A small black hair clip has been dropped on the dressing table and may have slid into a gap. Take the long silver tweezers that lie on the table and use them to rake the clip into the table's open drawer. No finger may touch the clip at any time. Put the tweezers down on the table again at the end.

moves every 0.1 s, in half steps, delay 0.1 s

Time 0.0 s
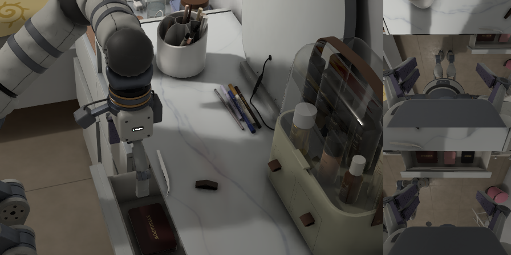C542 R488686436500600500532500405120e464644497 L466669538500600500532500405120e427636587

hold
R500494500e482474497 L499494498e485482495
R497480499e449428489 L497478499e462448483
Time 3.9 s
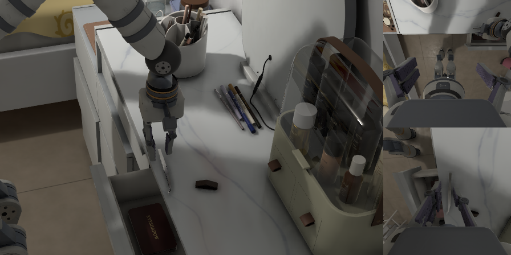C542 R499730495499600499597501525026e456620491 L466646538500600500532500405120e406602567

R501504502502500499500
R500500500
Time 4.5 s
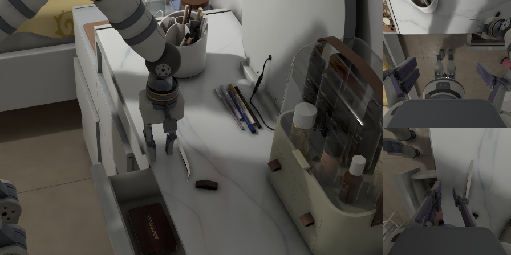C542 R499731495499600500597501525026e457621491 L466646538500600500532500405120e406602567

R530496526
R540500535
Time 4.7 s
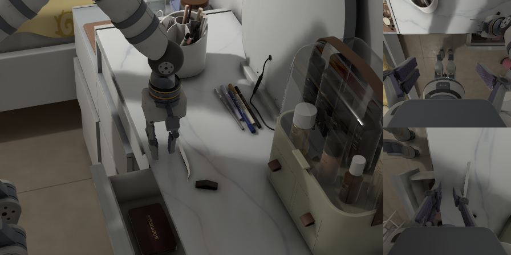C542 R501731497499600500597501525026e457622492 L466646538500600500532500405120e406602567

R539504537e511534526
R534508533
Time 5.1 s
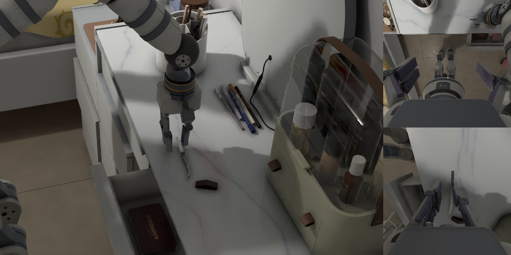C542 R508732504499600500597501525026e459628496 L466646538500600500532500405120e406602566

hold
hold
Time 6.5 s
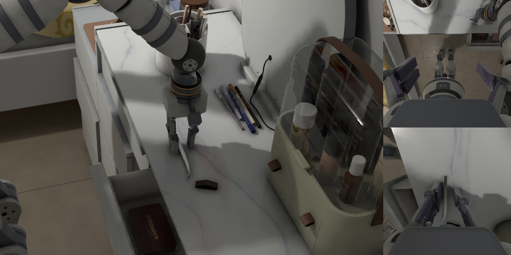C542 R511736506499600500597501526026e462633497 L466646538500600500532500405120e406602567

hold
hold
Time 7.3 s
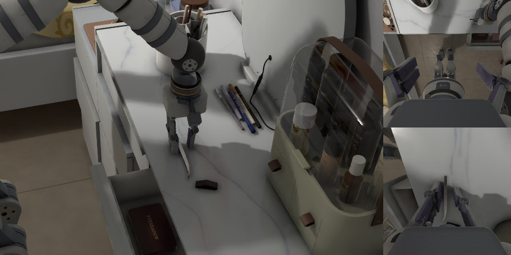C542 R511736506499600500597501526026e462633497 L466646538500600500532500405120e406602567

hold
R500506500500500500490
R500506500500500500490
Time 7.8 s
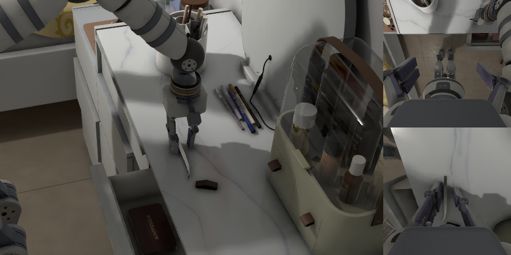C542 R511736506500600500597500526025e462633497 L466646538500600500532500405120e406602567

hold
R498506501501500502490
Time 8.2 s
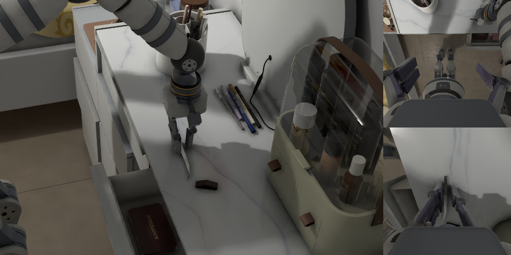C542 R511736506500600500597500526016e462633497 L466646538500600500532500405120e406602567

hold
hold
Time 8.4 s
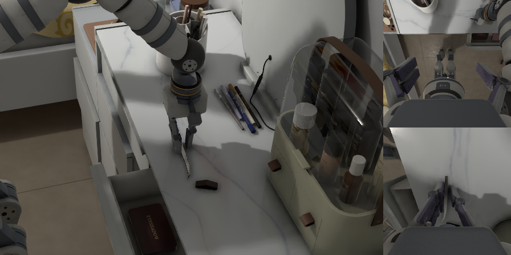C542 R511736506500600500597500526007e462633497 L466646538500600500532500405120e406602567

R500502500
R500492500
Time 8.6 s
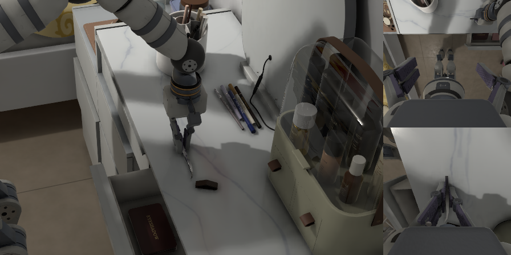C542 R511736506499600501597500526007e462633497 L466646538500600500532500405120e406602567

R503478498
R519454489500508500500
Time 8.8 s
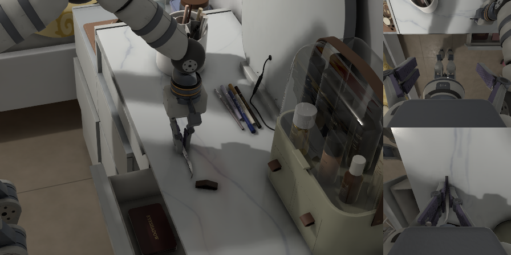C542 R511736506499600501597501526007e462633497 L466646538500600500532500405120e406602567

R538440477502518499500
R571452462504530500500
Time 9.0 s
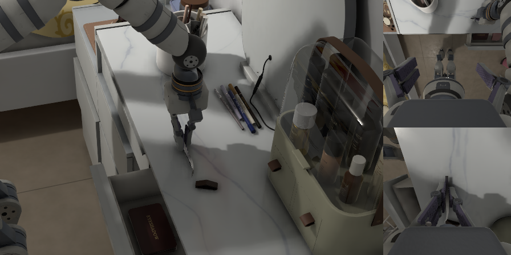C542 R512732505499600501597501525007e461631496 L466646538500600500532500405120e406602567

R592478451507538500500
R588508452507532500500
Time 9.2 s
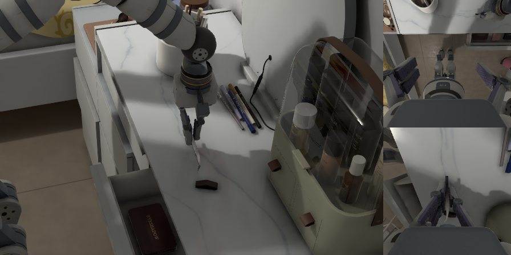C542 R518726502500600502599500516007e462631493 L466646538500600500532500405120e406602567

R568524461504522500500
R540528478501512497500
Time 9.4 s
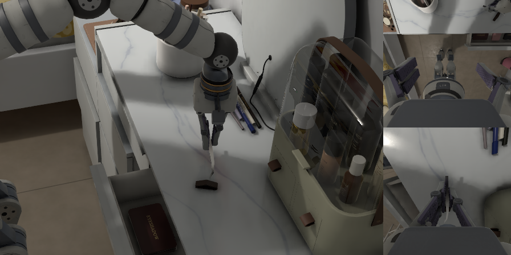C542 R527726497499600505600500503007e468638488 L466646538500600500532500405120e406602567

R523522488
R510512497
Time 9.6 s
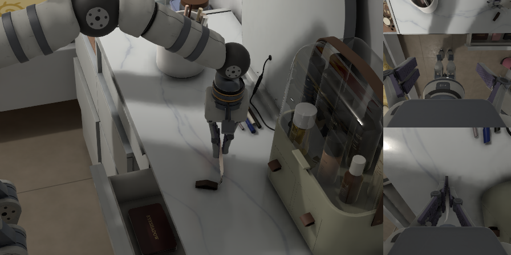C542 R532729495500600505600501499007e470644486 L466646538500600500532500405120e406602567

R503506498
hold
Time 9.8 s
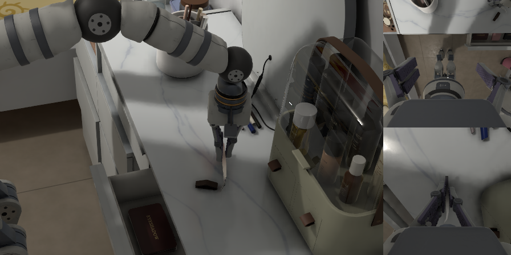C542 R533730494500600505600500498007e471645485 L466646538500600500532500405120e406602567

hold
R500512500
R500520500
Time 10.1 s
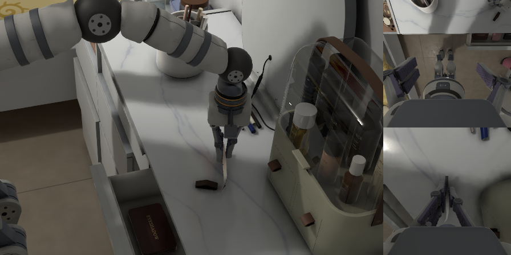C542 R533730494501600505600499498007e471645485 L466646538500600500532500405120e406602567

R495526499
R486522499
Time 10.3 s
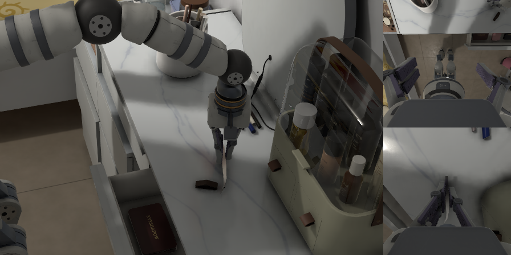C542 R533732494501600505600499498007e471647485 L466646538500600500532500405120e406602567

R469514500500498500500
R458504500500496500500
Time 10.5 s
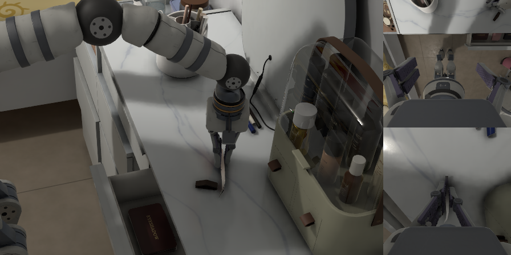C542 R532734494501600505600499498007e471646485 L466646538500600500532500405120e406602567

R449498501500494500500
R442500500500494500500e479452515
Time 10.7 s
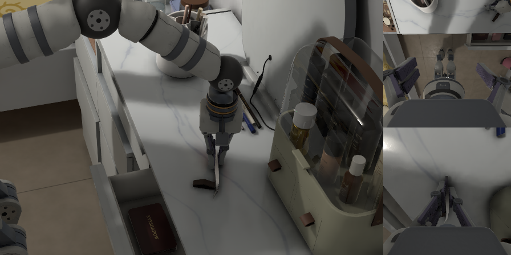C542 R528735494501600505600499499007e470642486 L466646538500600500532500405120e406602567

R437500501501492502500
R433500498499490503500
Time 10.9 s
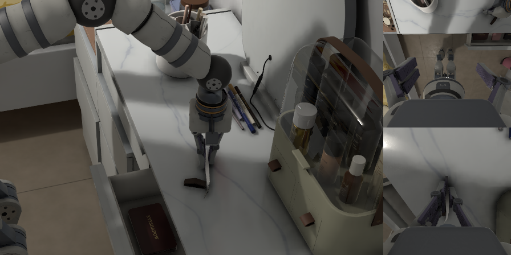C542 R523735494501600505600499501007e468637487 L466646538500600500532500405120e406602567

R432500499499492503500
R431500497498492501500
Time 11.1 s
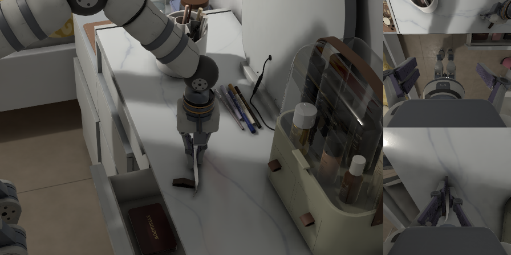C542 R516735494501600506600499505007e465632488 L466646538500600500532500405120e406602567

R435500497
R443498495
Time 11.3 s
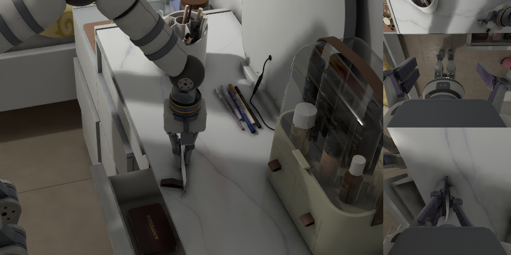C542 R509735494501600505600499507007e463628488 L466646538500600500532500405120e406602567

R449500496
R453500496
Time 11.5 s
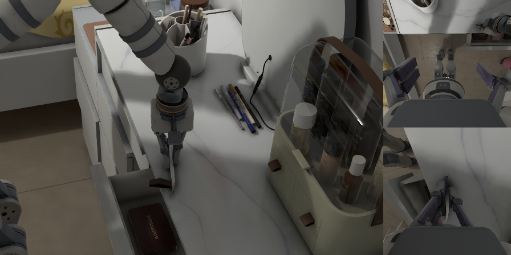C542 R504735493501600505600499508007e461625488 L466646538500600500532500405120e406602567

R463500497
R476500498
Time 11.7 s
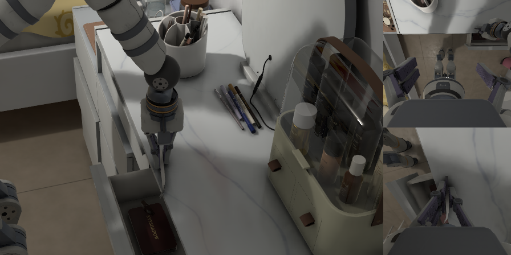C542 R499735493501600505600499508007e459622487 L466646538500600500532500405120e406602567

hold
hold
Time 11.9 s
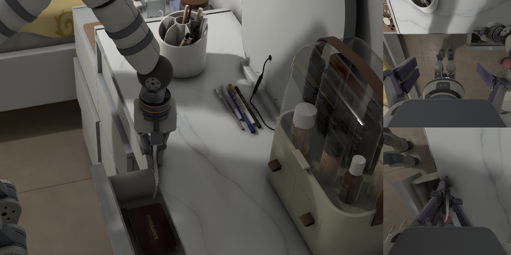C542 R496735492501600505600499508006e458621487 L466646538500600500532500405120e406602567

R500500500
hold
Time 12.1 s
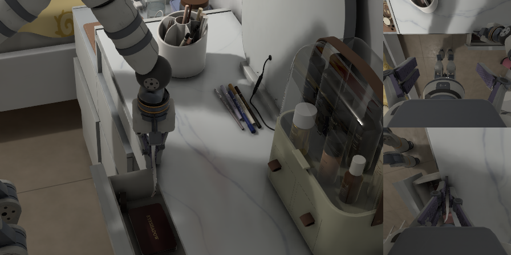C542 R496735493500600505600499508006e458621487 L466646538500600500532500405120e406602567

hold
hold
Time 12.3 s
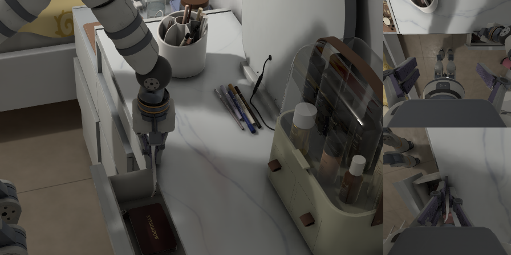C542 R495735492500600505600499508007e458621487 L466646538500600500532500405120e406602567

hold
hold
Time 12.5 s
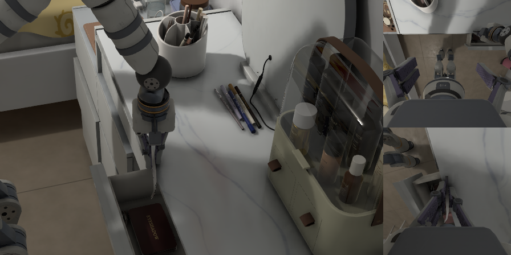C542 R495735492500600505600499508007e458621487 L466646538500600500532500405120e406602567

hold
R500488500
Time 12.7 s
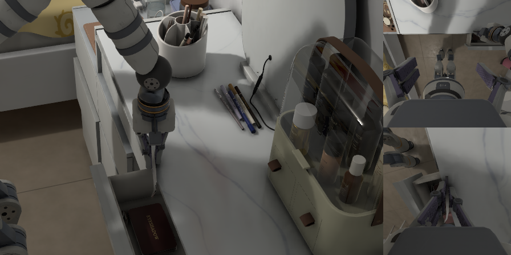C542 R495735492500600505600499508007e458621487 L466646538500600500532500405120e406602567

R501476502500498500500
R517464516498492501500e482488520
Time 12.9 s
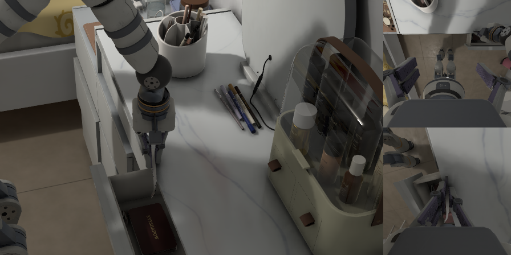C542 R496733493500600505600499508006e458621487 L466646538500600500532500405120e406602567

R535464535496486500500
R561480554495480499500
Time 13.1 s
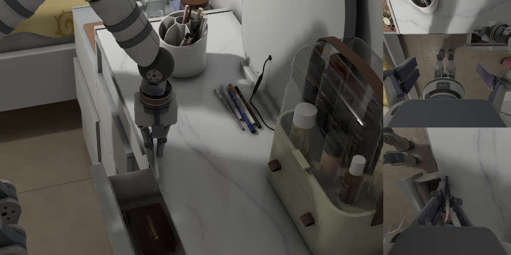C542 R497730494500600504599499511006e456619488 L466646538500600500532500405120e406602567

R573504563495476499500
R562530552496480500500
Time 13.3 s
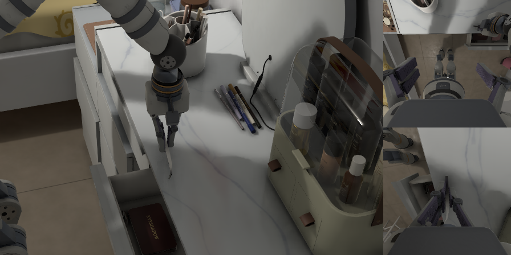C542 R504728500500600502598499518007e456621492 L466646538500600500532500405120e406602566

R540542535497488499500
R517538516
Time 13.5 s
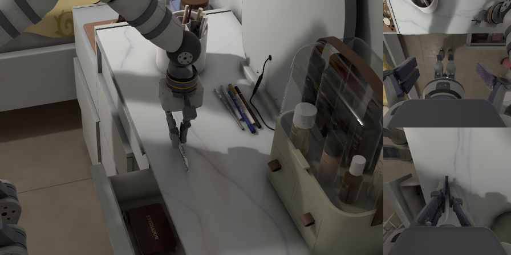C542 R509731505499600500597501525007e459628496 L466646538500600500532500405120e406602566

R507526503501498497500
R502512499
